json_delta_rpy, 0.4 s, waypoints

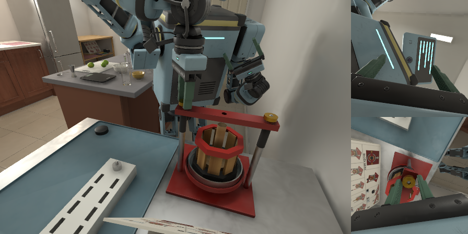R 426 -215 1150, 0 0 -100, -100 8 0, 37. L 192 114 1234, -18 -58 79, 57 59 56, 110. Base. Camera 803 -381 1337, -81 30 -50, 33 94 3

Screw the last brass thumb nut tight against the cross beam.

{"right": {"position": {"x": 1.0, "y": -1.3, "z": 0.9}, "rotation": {"roll": 0.2, "pitch": -0.3, "yaw": 47.8}}, "left": {"position": {"x": 1.2, "y": -0.6, "z": -0.2}, "rotation": {"roll": 0.2, "pitch": 0.0, "yaw": 0.1}}, "base": {"forward": 0.2, "left": 0.2, "turn_left": 0.0}}
